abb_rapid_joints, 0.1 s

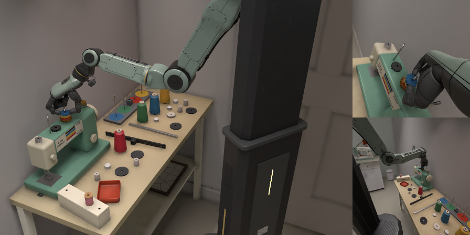R joints -42 21 79 21 -66 -33, 490 487 250, 1 5 -100, 30 95 5, 18, tips 22 30 128, 23 82 130, 8 53 79, -13 49 71. Torso joints 841. Base. Camera -918 764 1102, 74 -41 -54, -48 -88 0
MoveAbsJ [-42.2,21.1,79.1,20.8,-65.8,-32.9], vmax, fine, tool0;
g_MoveTo 17.6;
Set_thumb [22.4,30.4,128.4];
Set_index [22.8,81.5,130.4];
Set_middle [8.1,52.7,79.2];
Set_ring [-13.3,49.2,71.3];
Set_torso [841.0];
Set_base [0.0,0.0,0.0];

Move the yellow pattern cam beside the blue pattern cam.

MoveAbsJ [-42.2,21.2,79.5,20.7,-66.2,-32.7], vmax, fine, tool0;
g_MoveTo 2.6;
Set_thumb [23.2,37.9,125.5];
Set_index [23.9,72.9,127.5];
Set_middle [8.1,53.7,76.2];
Set_ring [-13.3,50.1,68.3];
Set_base [-0.1,0.0,0.0];
